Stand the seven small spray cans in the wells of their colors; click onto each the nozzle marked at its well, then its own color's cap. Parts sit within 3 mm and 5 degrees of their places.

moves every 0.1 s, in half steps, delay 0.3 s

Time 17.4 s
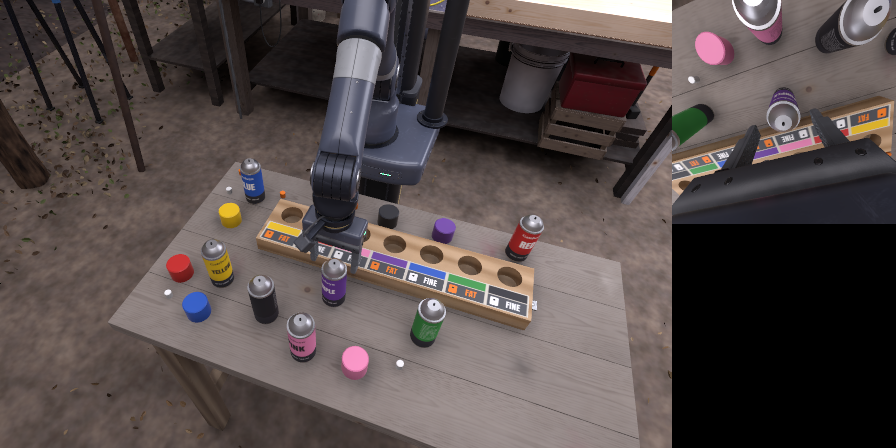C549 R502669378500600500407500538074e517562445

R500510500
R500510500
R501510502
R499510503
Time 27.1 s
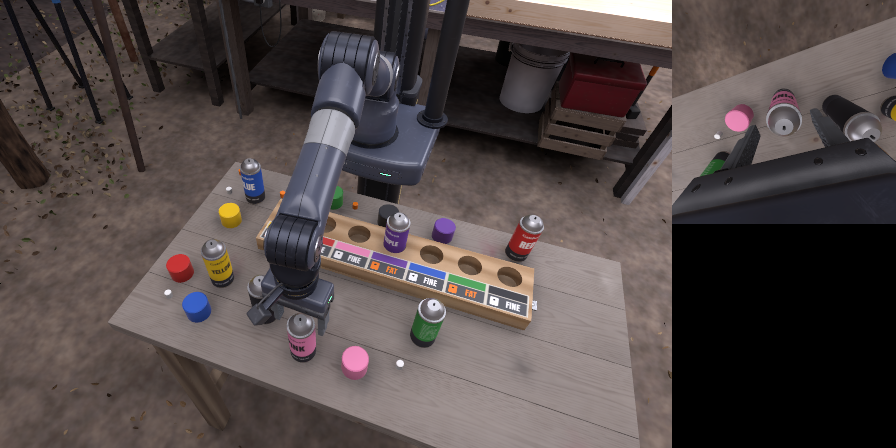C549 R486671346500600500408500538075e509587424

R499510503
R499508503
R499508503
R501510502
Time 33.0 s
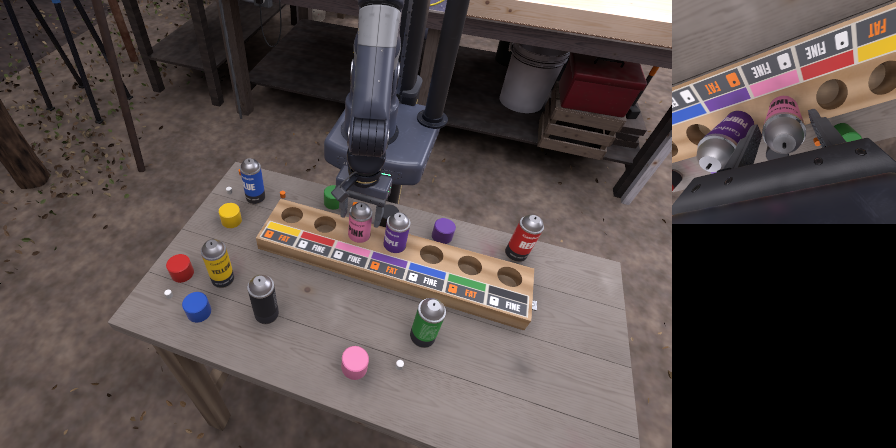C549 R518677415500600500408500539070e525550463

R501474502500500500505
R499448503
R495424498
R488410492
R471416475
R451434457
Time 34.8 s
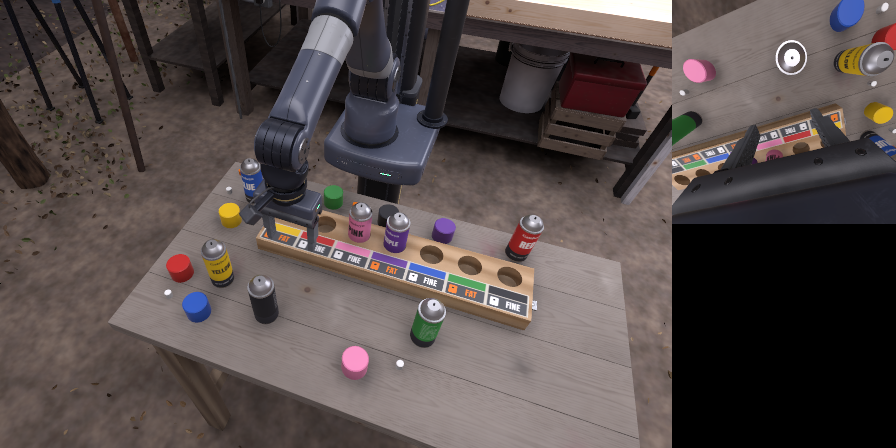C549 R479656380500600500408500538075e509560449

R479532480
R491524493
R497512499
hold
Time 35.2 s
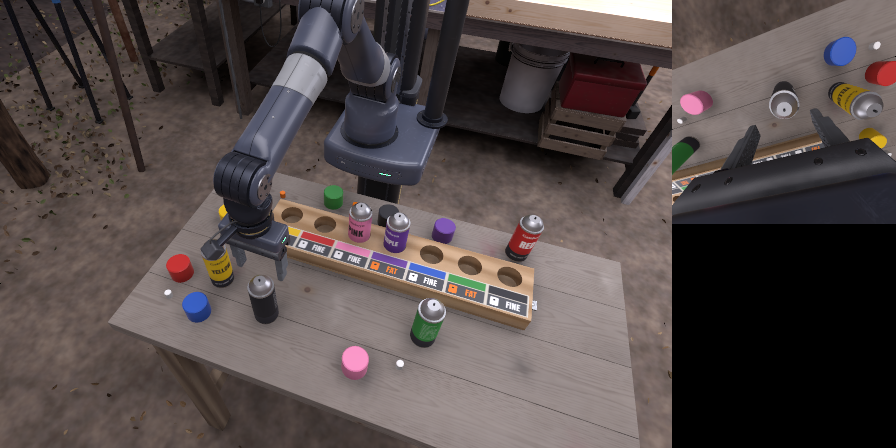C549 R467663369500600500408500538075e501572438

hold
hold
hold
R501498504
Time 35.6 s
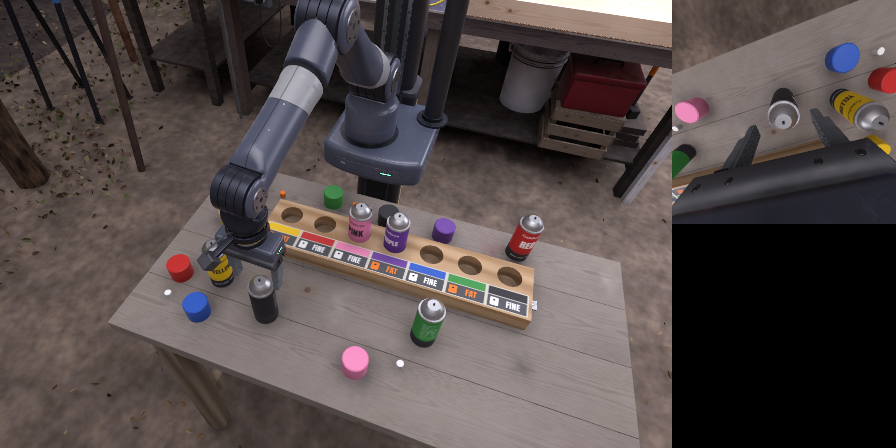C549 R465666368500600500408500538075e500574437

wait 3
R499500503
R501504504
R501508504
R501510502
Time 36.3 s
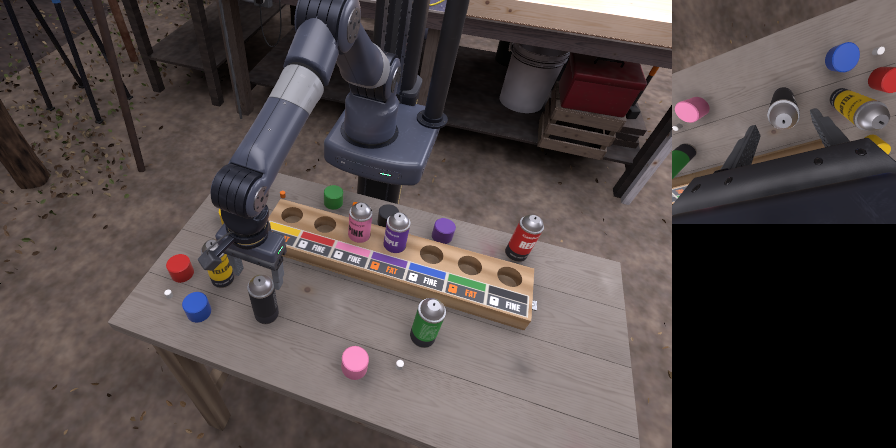C549 R466666368500600500408500538075e500574437

R498510501
R499510503
R501508502
R501510502
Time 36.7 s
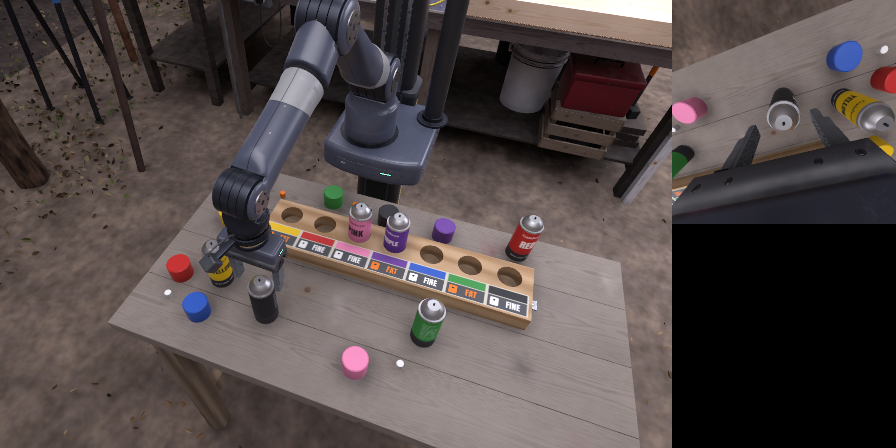C549 R466668368500600500408500538075e500575436

R501510502
R500510504
R499510503
R501510502
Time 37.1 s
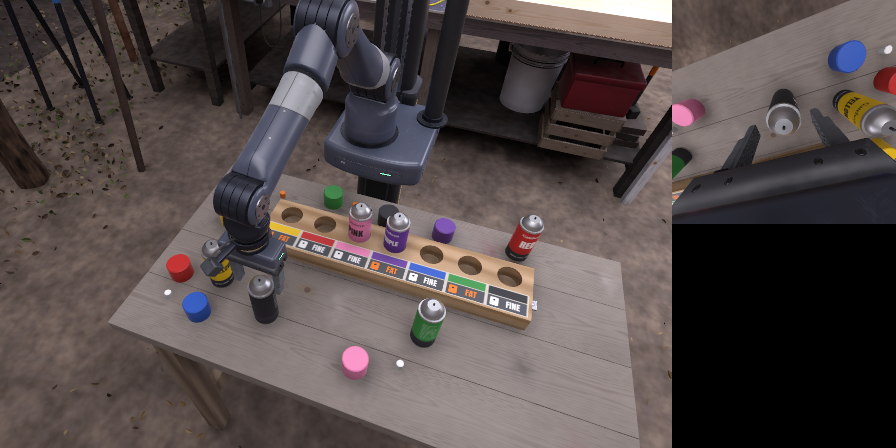C549 R466671368500600500408500538075e499576436

R501510502
R501508502
R499508503
R501510502
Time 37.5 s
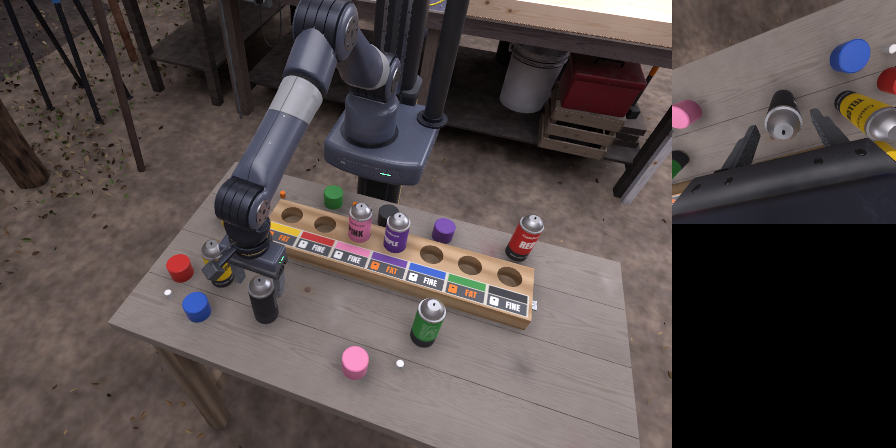C549 R466673368500600500408500538075e499577435

R501510502
R501510502
R499510503
R500510504500500500467
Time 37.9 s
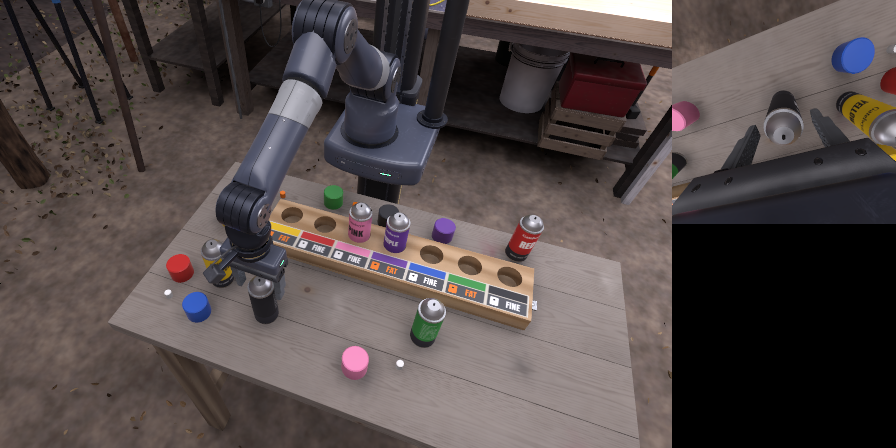C549 R466676368500600500408500538075e498578434

R501506504
R501504502
hold
hold
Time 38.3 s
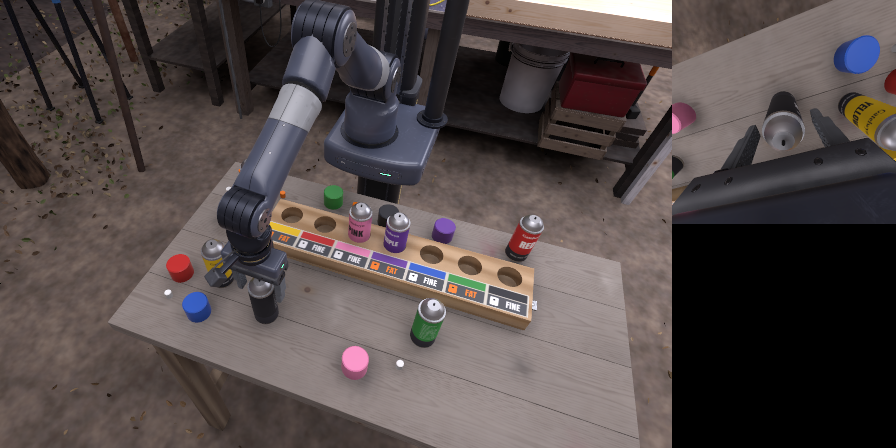C549 R466678368500600500408500538070e498579434

hold
hold
hold
R503480501
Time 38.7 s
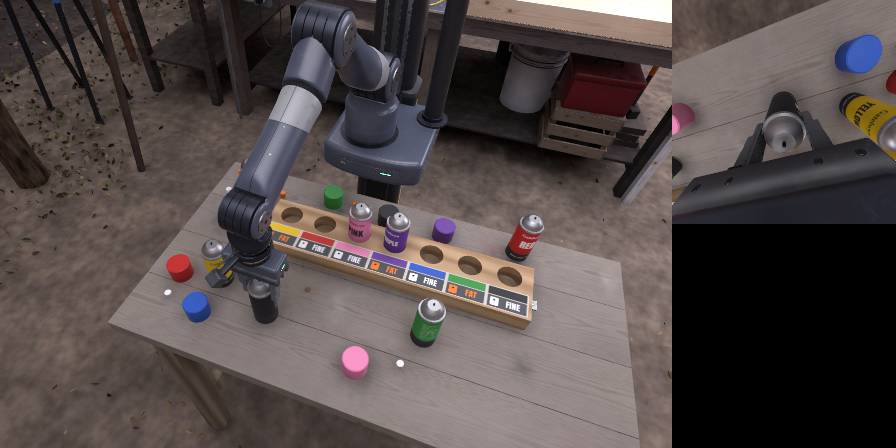C549 R466679368500600500408500538051e498579433

R510460503
R533444506
R558442509
R582450512
R597468517
R604482517
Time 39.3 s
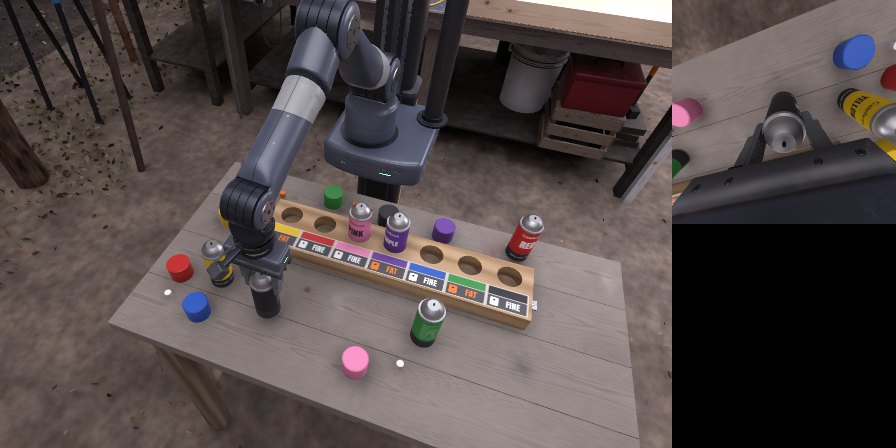C549 R469672368500600500408500538051e501575436

R607490515499500498500
R604494517
R604494517
R605494516
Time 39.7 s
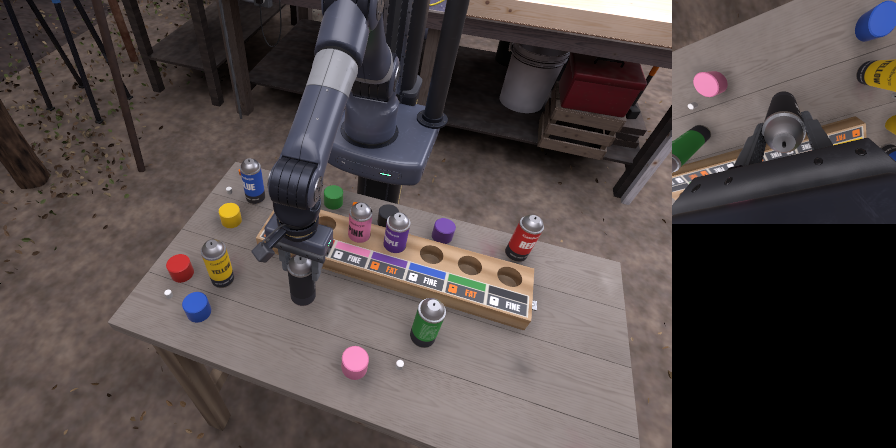C549 R489665371499600500408499538051e512566441

R605496516
R604496517
R605494516
R608494517
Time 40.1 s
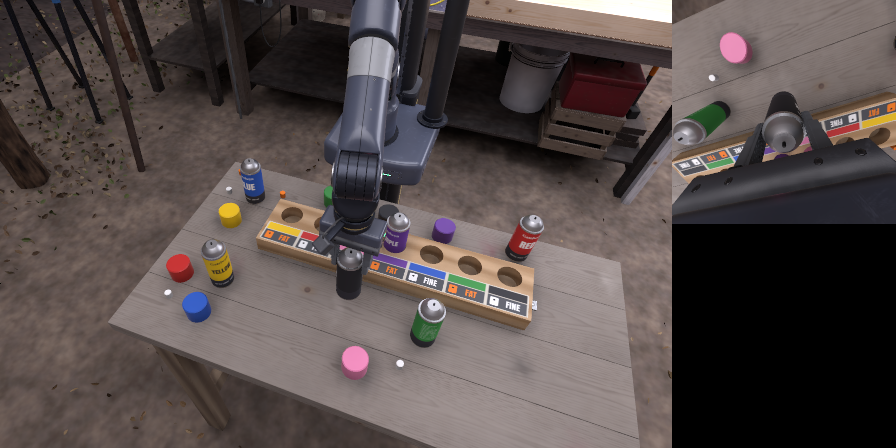C549 R513664373500600500408500538051e522561444

R604494518
R604494517
R604494517
R605496516
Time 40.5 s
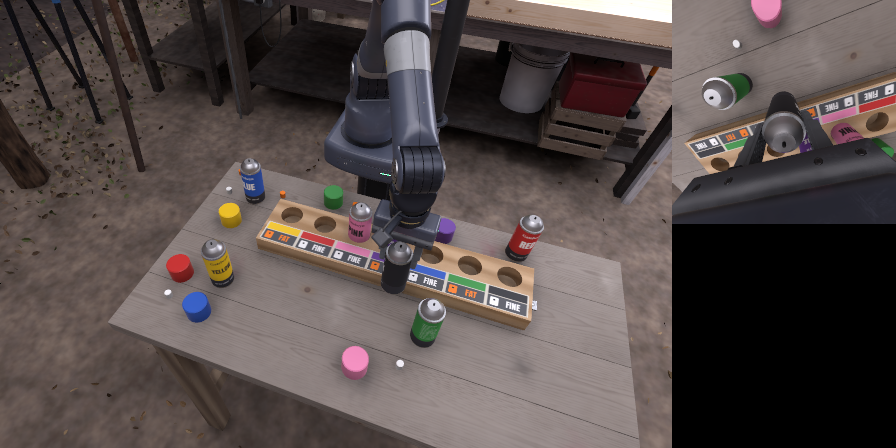C549 R536663376500600500408500539051e533559447

R604496517
R605494516
R605494516
R604496517
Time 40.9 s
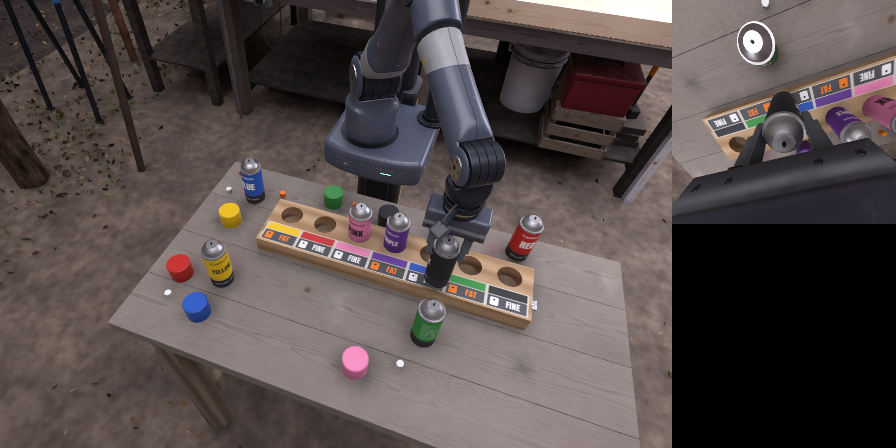C549 R559663379500600500408500539051e542559448

R604496517
R590498515
R569500511
R544508508
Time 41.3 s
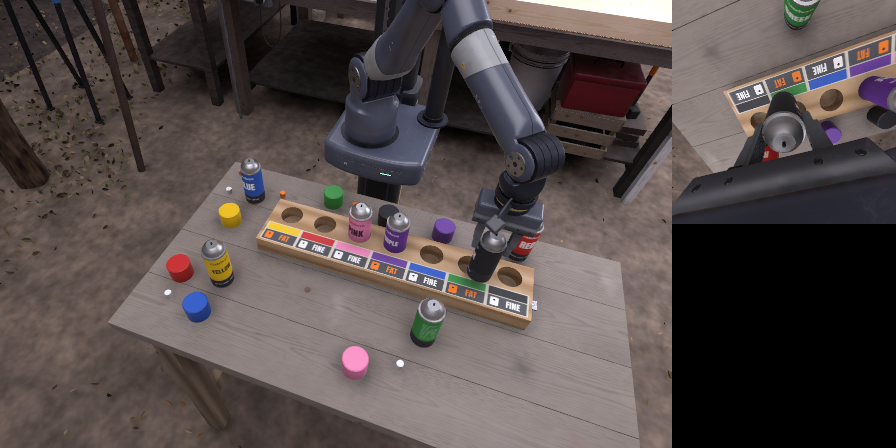C549 R583662382500600500408500538051e553562449

R523514504
R507510501
hold
hold
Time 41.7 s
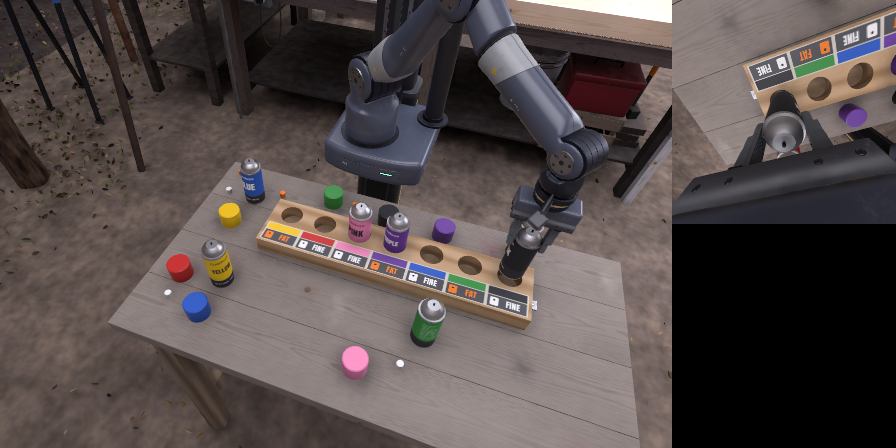C549 R599663384500600500408500538051e561565448

hold
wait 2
R496498501
hold
hold
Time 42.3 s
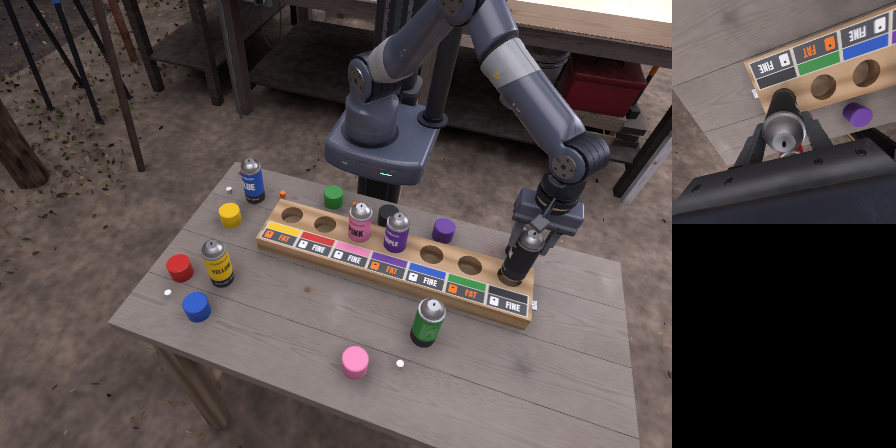C549 R600665384500600500408500538051e562566447

hold
R499506503
R498516501
R498524501
R498528501
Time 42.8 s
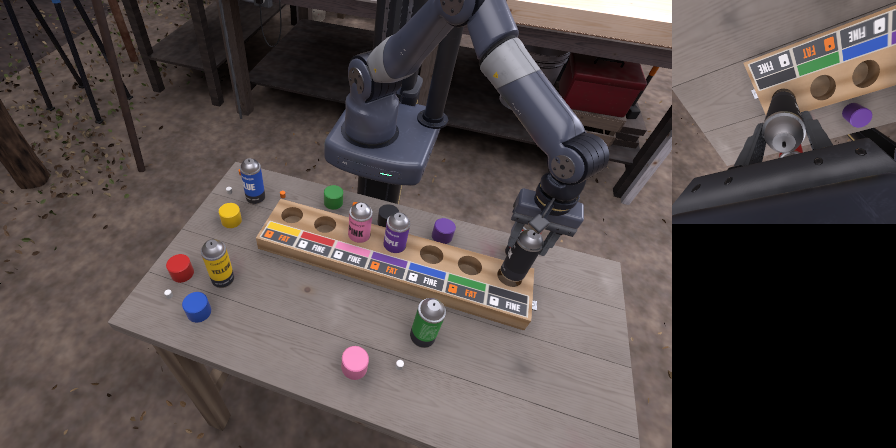C549 R600665384500600500408500538051e561566447

R499532503
R499530503
R498524501
R498518501500498500519
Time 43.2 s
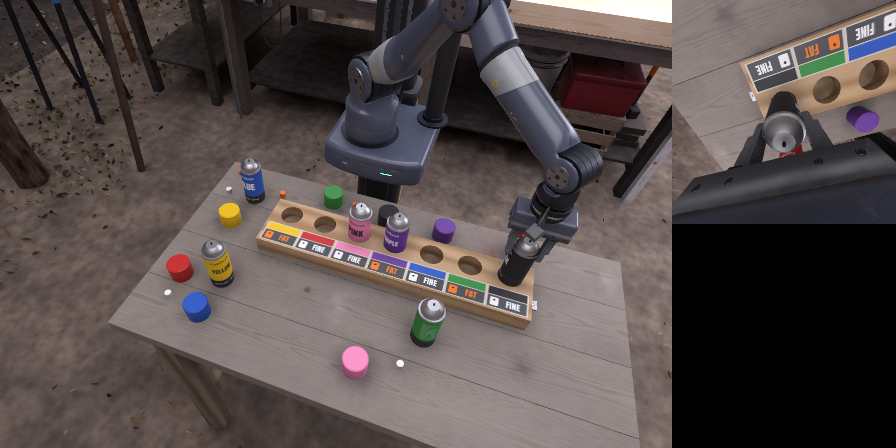C549 R600671384500600500408500538051e563568446

R499512503
R499504503
hold
hold
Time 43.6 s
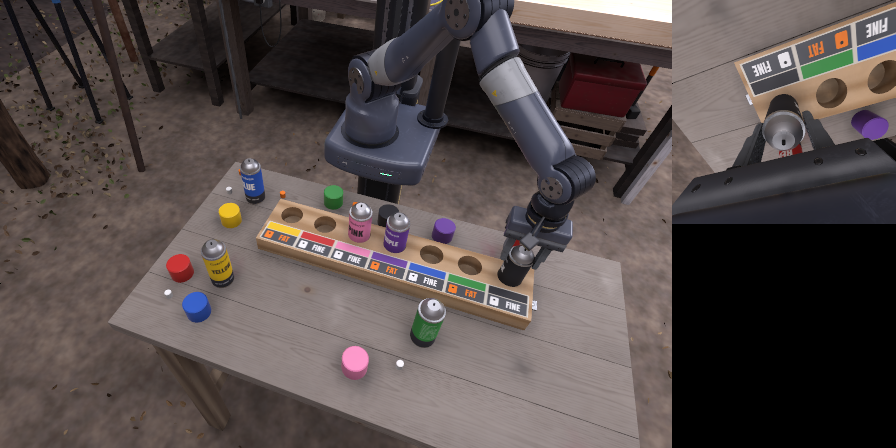C549 R600676384500600500407500538058e564571444

hold
hold
R502482510500502500504
R508464520
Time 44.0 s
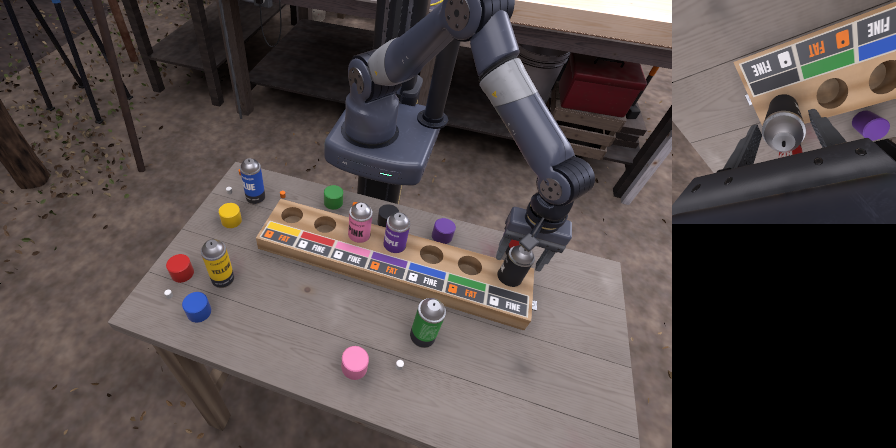C549 R600677384500600500407500538070e564571443

R521458541498500501500
R533462560
R538466569
R538472569
R534480562
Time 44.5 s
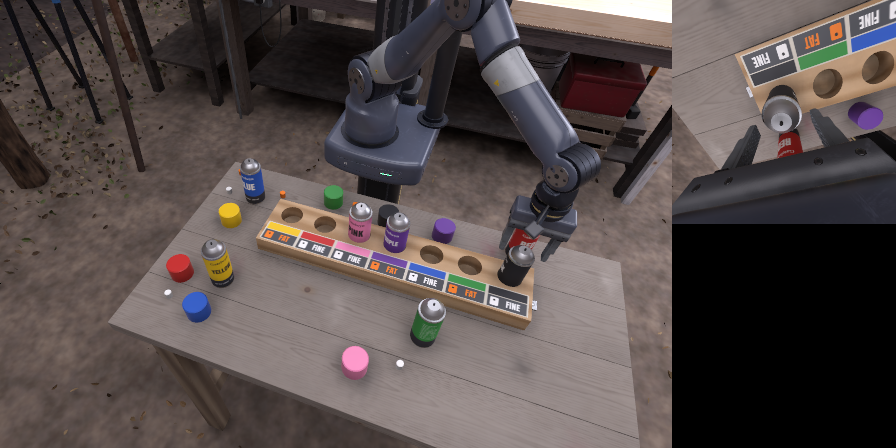C549 R602671389500600500408500538074e564567448

R527486552
R517500532
R507510517
R501508508
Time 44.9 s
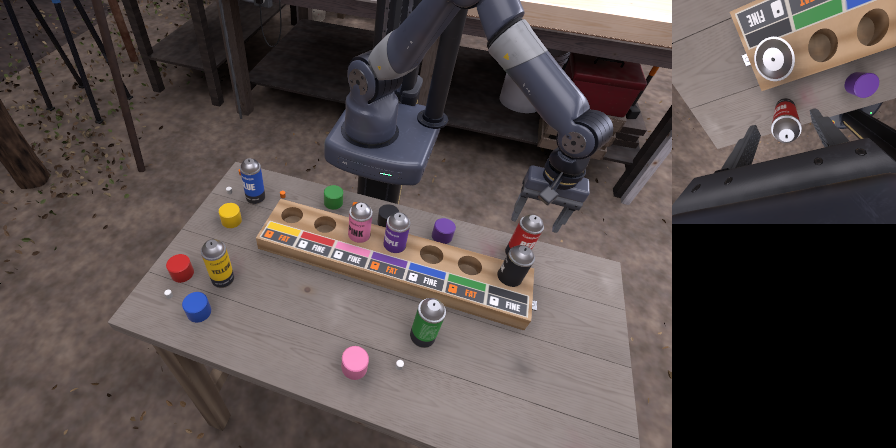C549 R611665403500600499408500538074e565562457

hold
hold
R498500501
R500504500
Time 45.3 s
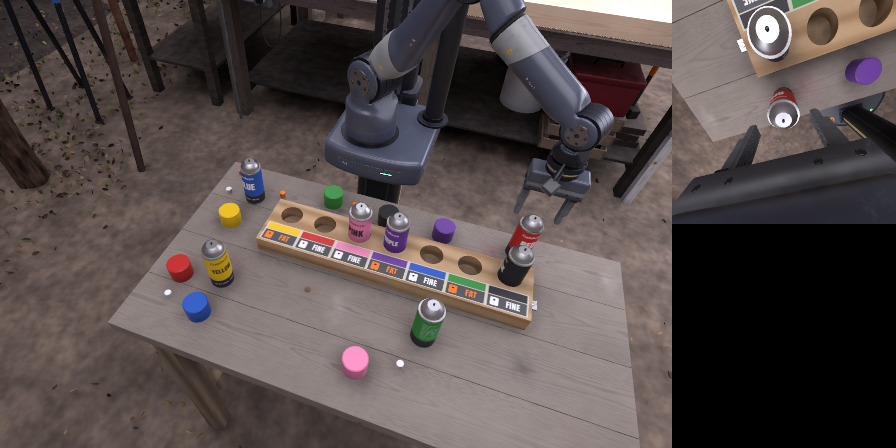C549 R614666407500600499408500538074e567561459

R499508503
R499510503
R498510501
R498510501
R498510501
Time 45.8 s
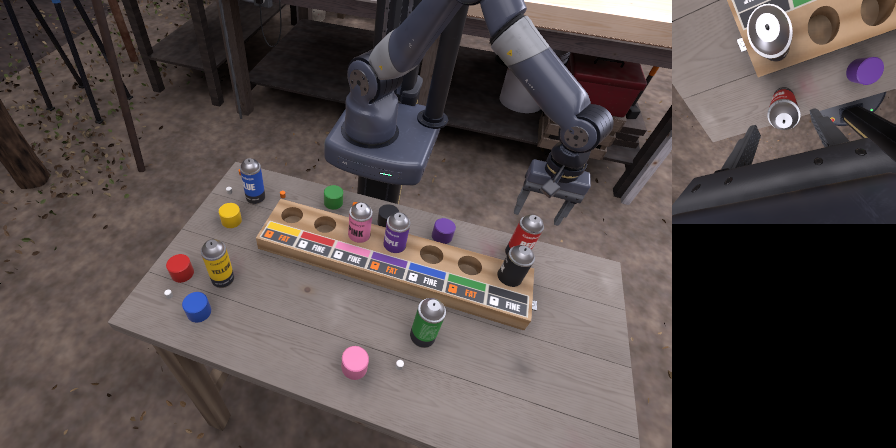C549 R614667407500600500408500538074e567561459

R498510501
R498510501
R498510501
R498510501
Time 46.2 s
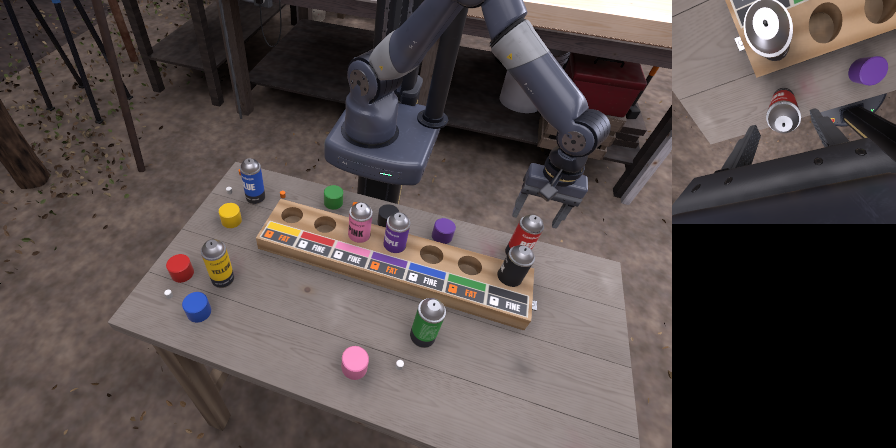C549 R614670407500600500408500538074e568562458

R499510503
R499510503
R498510501
R498510501
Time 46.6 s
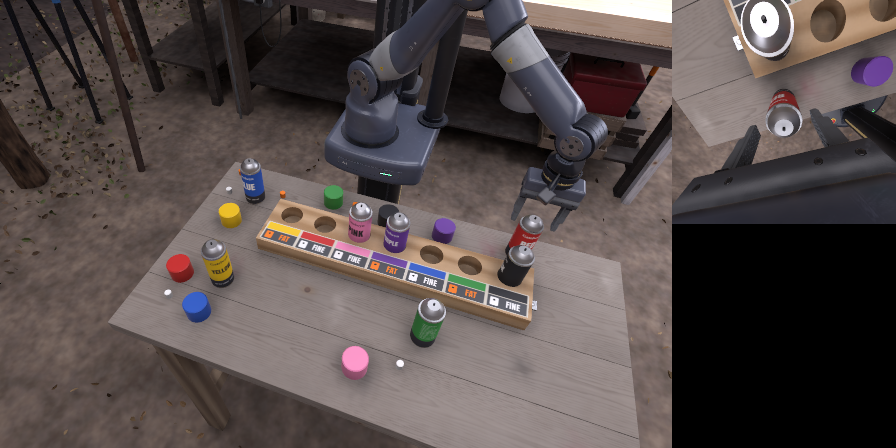C549 R614672407500600500408500538074e569563457

R498510501
R498510501
R498510501
R498510501
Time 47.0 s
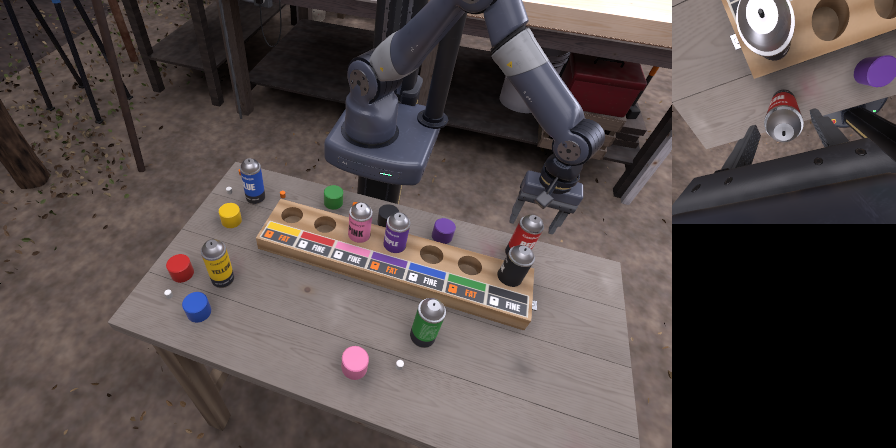C549 R614675407500600500408500538074e569564456

R498508501
R498508501500500500468
R498506501
hold
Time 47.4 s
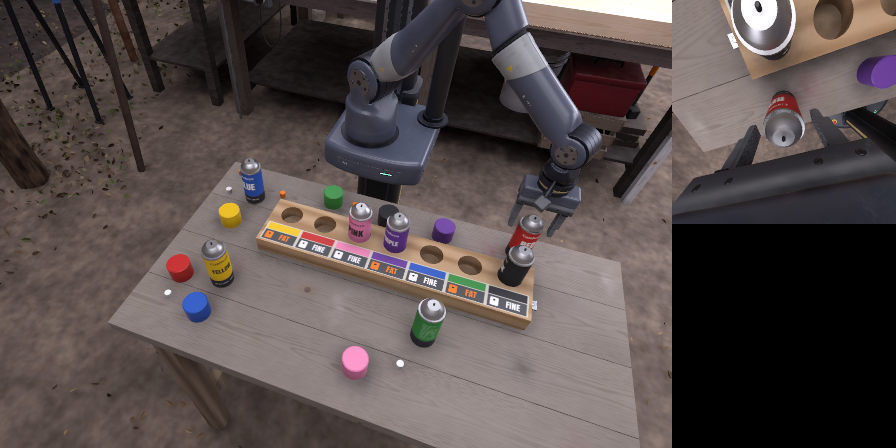C549 R614677407500600500408500538074e570565455

R499500503
hold
hold
hold
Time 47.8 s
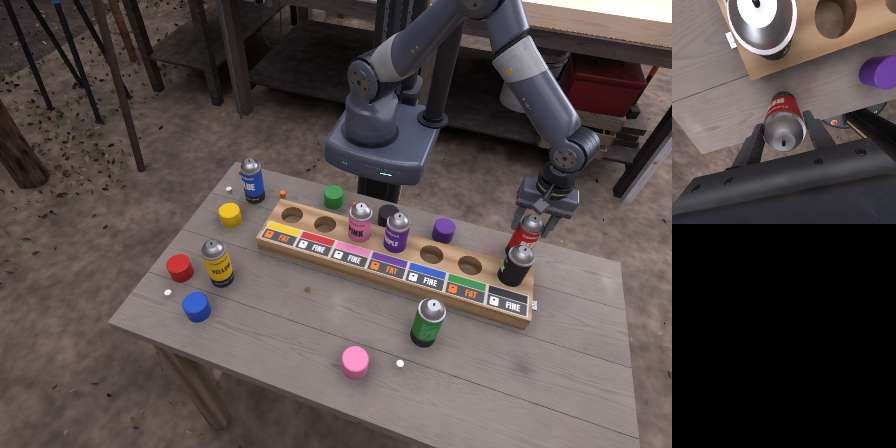C549 R614679407500600500408500538052e571566455

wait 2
R496480501
R494458502
R486430502
R474414504
R455408507
